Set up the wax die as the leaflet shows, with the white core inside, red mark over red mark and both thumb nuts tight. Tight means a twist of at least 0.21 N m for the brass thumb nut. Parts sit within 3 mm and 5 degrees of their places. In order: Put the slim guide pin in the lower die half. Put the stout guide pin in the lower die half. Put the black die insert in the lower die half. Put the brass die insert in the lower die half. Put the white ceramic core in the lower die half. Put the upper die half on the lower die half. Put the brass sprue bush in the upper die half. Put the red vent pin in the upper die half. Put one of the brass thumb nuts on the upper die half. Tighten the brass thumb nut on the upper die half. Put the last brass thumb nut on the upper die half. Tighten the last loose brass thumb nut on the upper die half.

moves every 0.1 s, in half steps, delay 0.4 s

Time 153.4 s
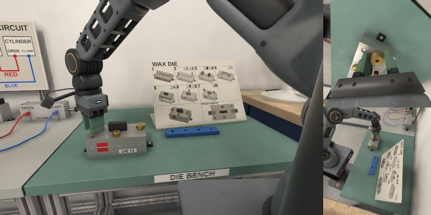C518 R449555360501600500415501553036e512465318

R500500500500392500500
R500500500500392500500
R500500500500392500500
R500500500500394500500
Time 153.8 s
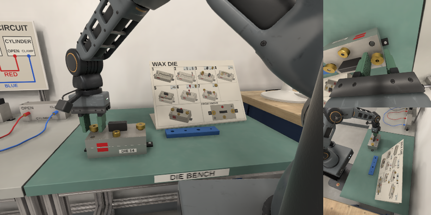C518 R449555360501600500401501487036e512465318

R500500500500394500500
R500500500500392500500
R500500500500392500500
R500500500500392500500
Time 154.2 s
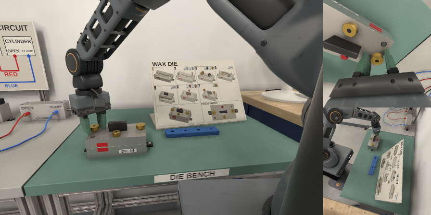C518 R449555360501600500447500415036e512465318

R502500500500394500500
R502500500500394500500
R500498500500392500500
R500498500500392500500
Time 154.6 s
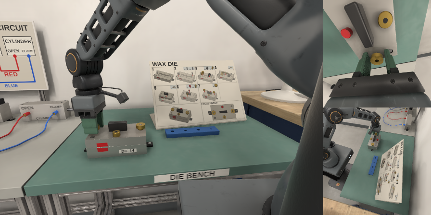C518 R449555360501600500523499403036e512465318

R500500500500392500500
R500500500500394500500
R500500500500394500500
R500500500500400500500
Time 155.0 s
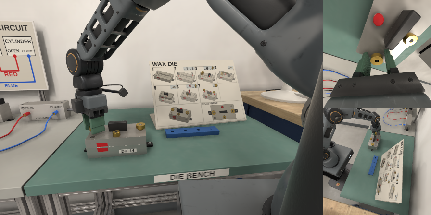C518 R449555360501600499579499439036e512465318

R500500500500436500500
R500500500500476500500
hold
R500500500500500500464
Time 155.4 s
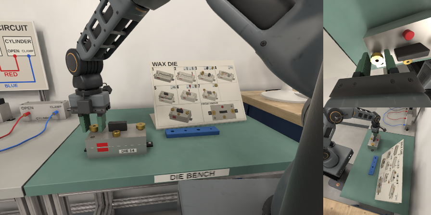C518 R449555360501600499598499522036e512465318

hold
hold
hold
hold
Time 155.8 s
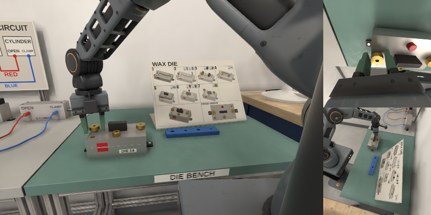C518 R449555360501600500592499540036e512465318

hold
hold
hold
R500500500500544500500
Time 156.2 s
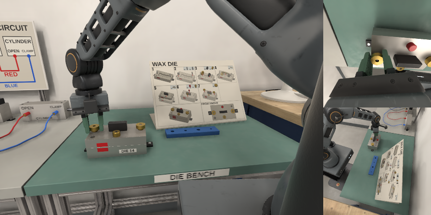C518 R449555360501600500591499540027e512465318

R500500500500588500500
R500500500500606500500
R500500500500606500500
R500500500500606500500
R500500500500608500500
R500500500500608500500
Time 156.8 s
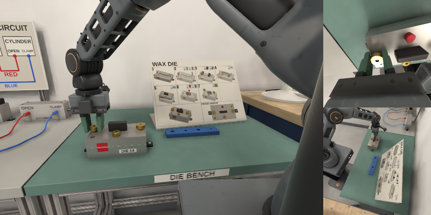C518 R449555360501600499600499491027e512465319

R500500500500608500500
R500500500500608500500
R500500500500608500500
R500500500500606500500
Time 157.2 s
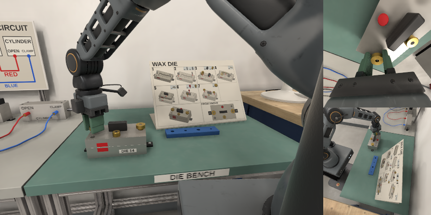C518 R449555360501600499572499430027e512465319

R500500498500608500500
R500500498500608500500
R500500498500608500500
R500500500500606500500
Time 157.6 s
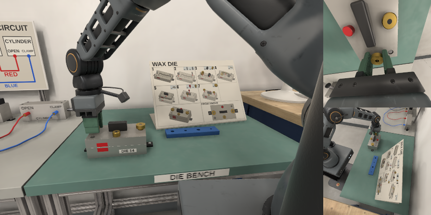C518 R449555360501600500501499400027e512465318

R500500500500608500500
R500500500500608500500
R500500498500606500500
R500500498500608500500
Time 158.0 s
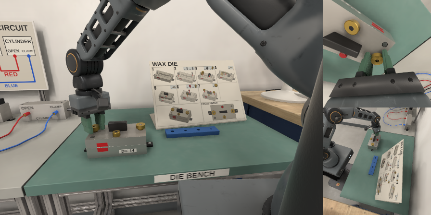C518 R449555360501600500424500435027e512465318

R500500498500608500500
R500500498500608500500
R500500498500608500500
R500500498500608500500
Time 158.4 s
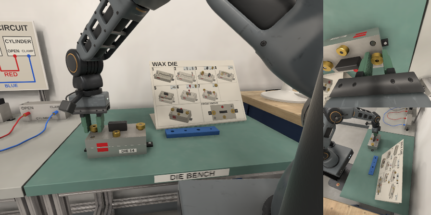C518 R449555360501600500400501498027e512465318

R500500500500608500500
R500500500500606500500
R500500500500606500500
R500500498500608500500
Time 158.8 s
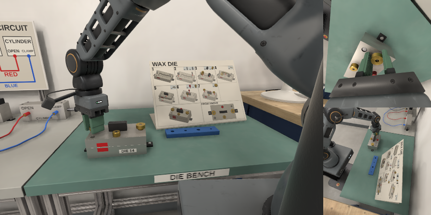C518 R449555360501600500436501577027e512465318

R500500498500600500514
R500500498500564500509
hold
hold
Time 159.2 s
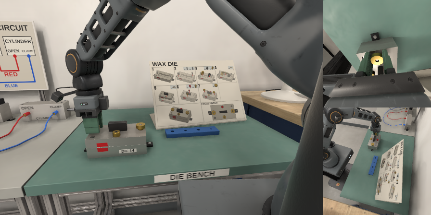C518 R449555360501600500509500600027e512465318

hold
R500500502500500500500
R500500502500494500500
R502500500500456500500
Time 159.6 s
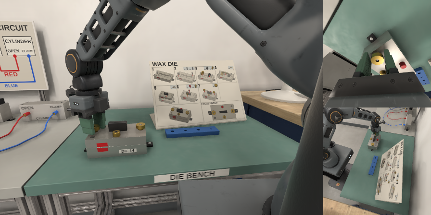C518 R449555360501600500536500593036e512465318

R502500500500416500500
R500498500500396500500
R500500500500394500500
R500500500500394500500
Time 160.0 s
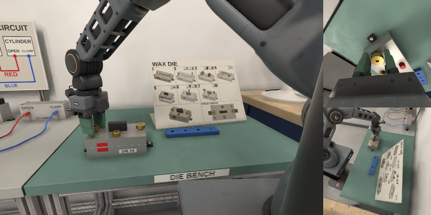C518 R449555360501600500524500597036e512465318

R500500500500392500500
R500500500500392500500
R500500500498392500500
R500500500498394500500
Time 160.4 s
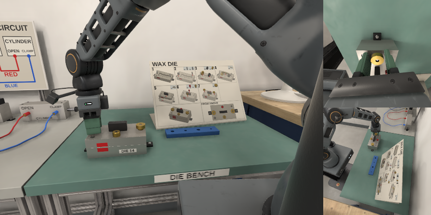C518 R449555360501600500450501587036e512465318

R500500500500394500500
R500500500500392500500
R500498500500392500500
R500500500500394500500
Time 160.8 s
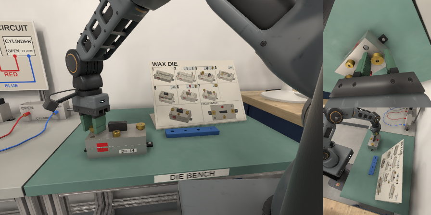C518 R449555360501600499406501535036e512465318

R502500500500392500500
R500500500500392500500
R500500500500392500500
R500500500500394500500
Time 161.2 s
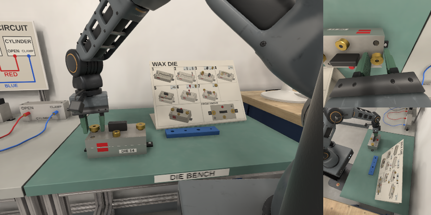C518 R449555360501600500413501450036e512465318

R500500500500394500500
R500500500500392500500
R500500500500392500500
R500500500500394500500
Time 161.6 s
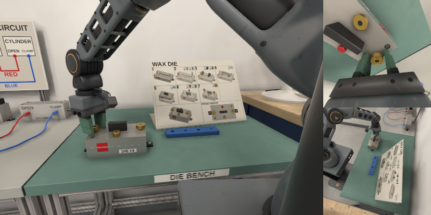C518 R449555360501600500474500403036e512465318

R500500500500394500500
R502500500500392500500
R502498500500392500500
R500498500500392500500
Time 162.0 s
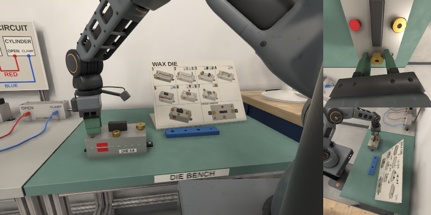C518 R449555360501600500550499413036e512465319

R500500500500392500500
R500500500500392500500
R500500500500400500500
R500500500500436500500
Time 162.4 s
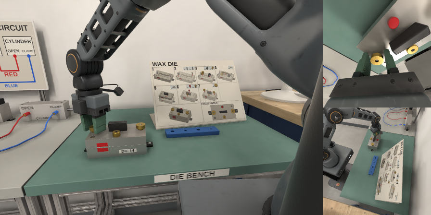C518 R449555360501600499597499474036e512465319

hold
hold
R500500500500500500464
hold
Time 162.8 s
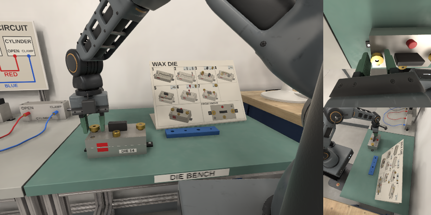C518 R449555360501600500592499539036e512465319

hold
hold
hold
hold
hold
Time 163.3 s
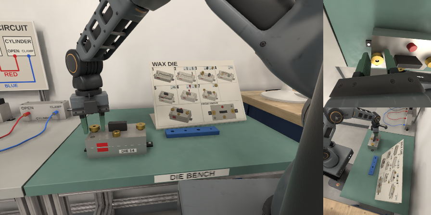C518 R449555360501600500591499541034e512465319

hold
R500500500500544500500
R500500500500588500500
R500500500500606500500
R500500500500608500500
R500500500500608500500
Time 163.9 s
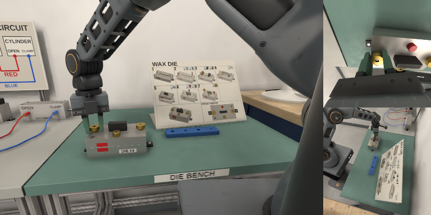C518 R449555360501600500592499538027e512465319

R500500500500608500500
R500500500500606500500
R500500500500606500500
R500500500500608500500
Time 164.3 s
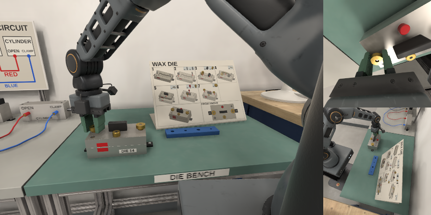C518 R449555360501600499596499472027e512465319

R500500500500608500500
R500500500500608500500
R500500500500608500500
R500500500500608500500
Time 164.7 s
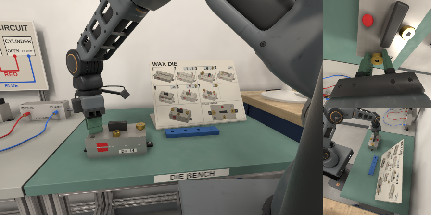C518 R449555360501600499540499408027e512465319

R500500500500608500500
R500500500500608498500
R500500500500606498500
R500500500500606500500
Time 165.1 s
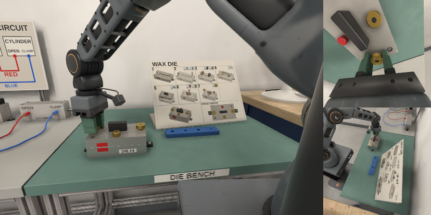C518 R449555360501600499463500407027e512465319

R500500500500608500500
R500500500500608500500
R500500500500608500500
R500500500500608500500
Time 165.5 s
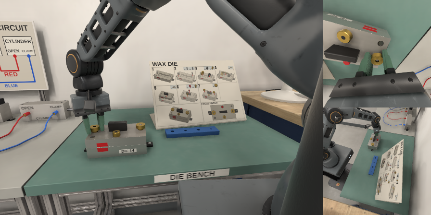C518 R449555360501600500413500452027e512465319

R500500498500608500500
R500500498500608500500
R500500500500608500500
R500500500500606500500
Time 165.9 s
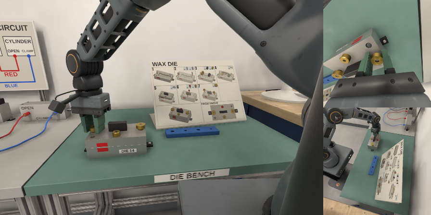C518 R449555360501600500404501528027e512465319

R500500500500606500500
R500500500500608500500
R500500500500600500514
R500500500500564500509
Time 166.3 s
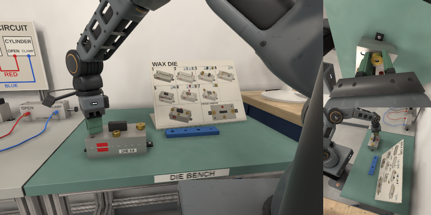C518 R449556360501600500452501588027e512465319

R500500498500524500500
hold
R500498500500500500500
hold
